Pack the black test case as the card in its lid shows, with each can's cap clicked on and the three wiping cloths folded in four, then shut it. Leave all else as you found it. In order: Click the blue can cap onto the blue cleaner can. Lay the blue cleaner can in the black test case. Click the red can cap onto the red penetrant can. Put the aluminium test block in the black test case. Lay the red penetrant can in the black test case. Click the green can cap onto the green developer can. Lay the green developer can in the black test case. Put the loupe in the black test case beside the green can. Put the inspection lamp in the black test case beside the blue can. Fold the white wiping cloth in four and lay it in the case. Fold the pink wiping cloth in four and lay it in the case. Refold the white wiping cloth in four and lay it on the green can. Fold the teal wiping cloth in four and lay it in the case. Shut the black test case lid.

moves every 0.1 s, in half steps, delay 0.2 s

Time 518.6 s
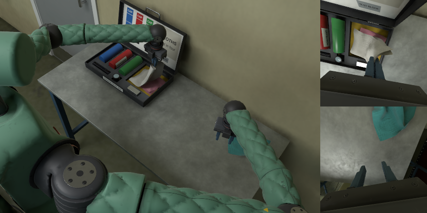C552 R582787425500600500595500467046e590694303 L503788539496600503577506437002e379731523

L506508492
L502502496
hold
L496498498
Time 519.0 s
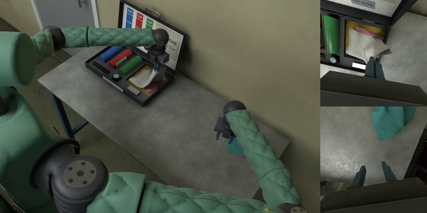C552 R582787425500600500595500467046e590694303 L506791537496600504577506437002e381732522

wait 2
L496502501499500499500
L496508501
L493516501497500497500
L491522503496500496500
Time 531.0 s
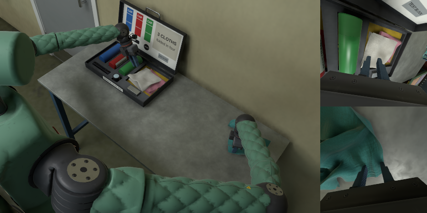C552 R606829440500600500477500403037e587716327 L476809560537588470569453445018e344744516

R497502497500500500497
hold
R497502497501500499497
hold
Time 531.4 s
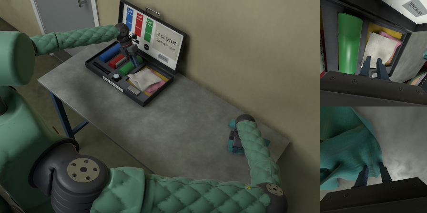C552 R606829440500600500477500403031e587716327 L476809560537588470569453445018e344744516

R499502496500500500497
hold
R499502499500500500497
hold
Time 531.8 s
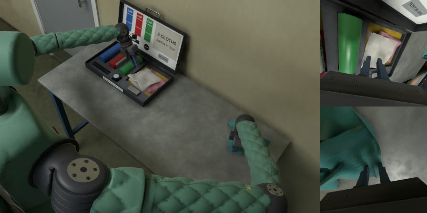C552 R606829440500600500477500403025e587716327 L476809560537588470569453445018e344744516

R500502497500500500497
R499502496
R497502497500500500497
hold
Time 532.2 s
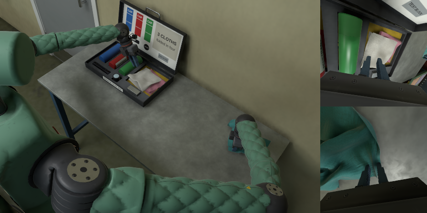C552 R606829440500600500477500403019e587716327 L476809560537588470569453445018e345744516

R497502497500500500497
hold
R499502496500500500497
hold
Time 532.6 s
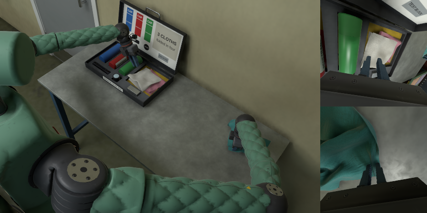C552 R606829440500600500477500403014e587716327 L476809560537588470569453445018e345744516

R499502496500500500497
hold
R499502499500500500497
hold
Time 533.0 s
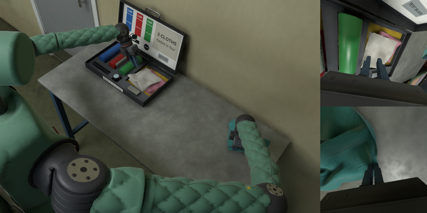C552 R606829440500600500477500403006e587716327 L476809560537588470569453445018e344744516

hold
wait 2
R497490497501500499507 L499490496501502499526
R497474497 L496482493501504499500
R499450499500498500500 L495472489504508499500
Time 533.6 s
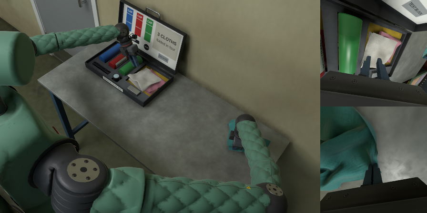C552 R606828440500600500477500403002e587716327 L476808560537588470568453444018e344744516

R500432500e505476509 L495464486506510497500
R500416503500496500500e507468507 L495458483507512499500
R500408503e507468504 L492454483507512499500
R500406503500496500500e506470500 L493452481507514499500
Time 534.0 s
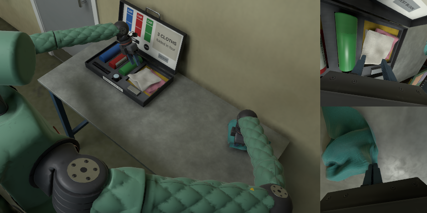C552 R606816440500600500478500402002e589710323 L476802557536589471564454438044e341741517

R500406503500496500500e506470503 L494452479507514499500
R500406503e505470506 L495456474506514497500
R498404504500496500500e505470511 L495460472507514496500
R499406501 L495466472507514496500
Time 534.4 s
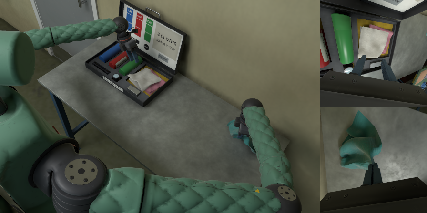C552 R606797441501600501480501402002e590702320 L475793553534590472557457430044e338738518

R499404501500496500500 L497468470509514495500
R496408501 L498476472510512493500
R491404503500494500500e504468516 L499480473510512490500
R489406502500488500500 L499484476510512488500
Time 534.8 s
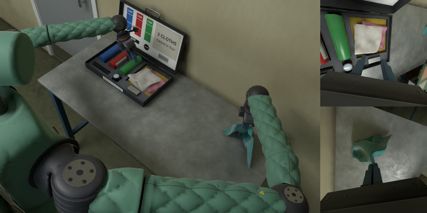C552 R606777442501600501483501401002e591695317 L474787547535590475548460422044e335736518

R484406501500482500500 L499486476510512488500
R480406499500478500500 L499486473512512489500e496500498
R477408499500476500500 L501486472512512489500e496500498
R475408499499476501500 L501486472510510488500e494502497
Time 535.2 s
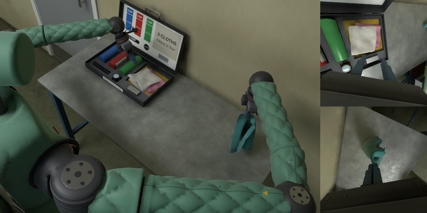C552 R603758442501600501495501400002e592688315 L474784542540589479537463415044e330735518

R475410499497476500500 L499490470510510488500
R473410501499476499500 L501490469512512489500
R469412502500476500500e499472520 L501490469510512490500e507506499
R462418503500474500500e501470521 L501490469509512489500e497510494
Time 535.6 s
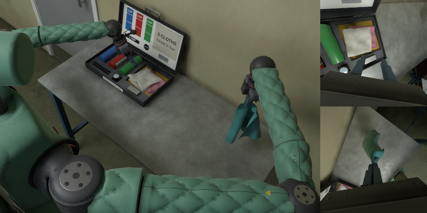C552 R598739442501600500512500401002e592682315 L475782536546587483527468409044e326735516

R453430503500472500500 L500490467510512488500
R456450503500470500500 L501490466512512489500
R465468503500466500500 L502488468512510489500
R470480503499464501500 L502490468510510488500
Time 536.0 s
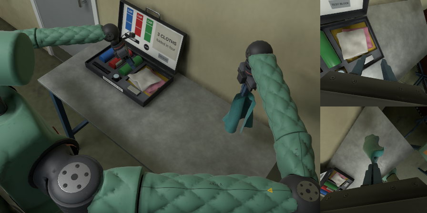C552 R590725443501600501532500405002e592676315 L475781529551585485517473405044e322735515

R467486503499464501500 L501490469510512488500
R465488503500464500500 L501490469512512489500
R463490505500466500500 L501490466510512490500
R460492504500464500500e501498527 L501490466510512490500
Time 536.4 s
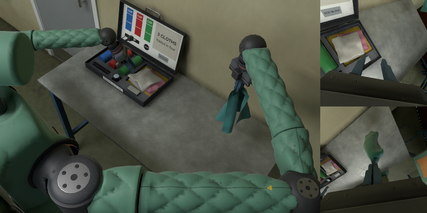C552 R583722445500600500556500417002e592676317 L476779523557581487507480402044e319736513

R459494506500464500500e499496528 L502488468510512488500
R459494506500466500500e499498528 L502490468510512488500e500510497
R459496506500466500500 L502492468510510488500
R460490507500464500500 L505486470512510489500
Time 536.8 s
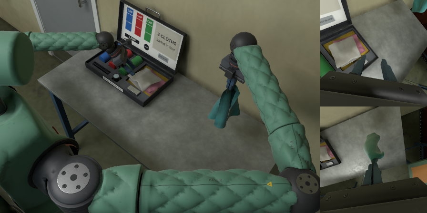C552 R575722446500600500576500434002e592675320 L477778516562577488497487401044e316737512

R460498504500464500500 L504496466510512490500
R459494506500464500500 L505492468512512489500
R460496504500464500500 L507492469510512488500
R460496504500464500500 L507492466505512487500
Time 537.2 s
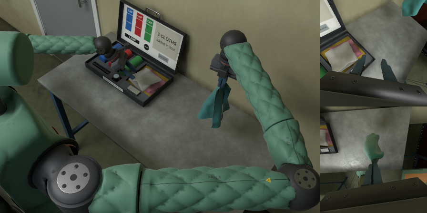C552 R567721448501600500590500457002e592675323 L478776510567573489488496401044e314737511

R462498506500464500500e499500528 L508494465502512487500
R462498506500466500500e499500528 L510492463498510486500
R462498506500466500500e498500532 L511492462496512484500
R462498506500464500500 L511494462495512486500
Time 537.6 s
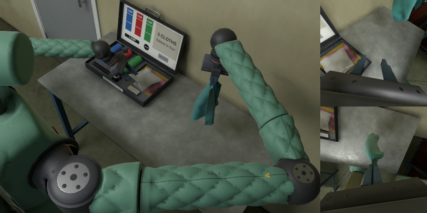C552 R559721450501600500598499481002e592674327 L480775503573567484480499402044e313739510

R462498506500464500500 L512496464495512486500
R464496506500464500500 L511494465495512486500
R463500507500464500500 L512496464495512486500
R464500506500464500500 L514496462495512486500
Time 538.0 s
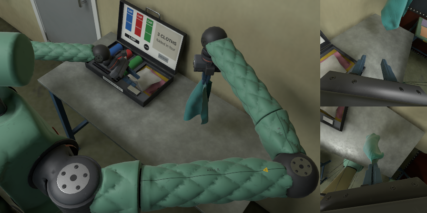C552 R551721451501600500600499508002e591674331 L482774496578558475471498404044e313742508

R464500506500464500500 L514498462496512484500
R464500506501464501500e496502531 L515498464496512484500
R464502506500464500500 L515498464495512486500
R466502505500466500500 L514496462495512486500
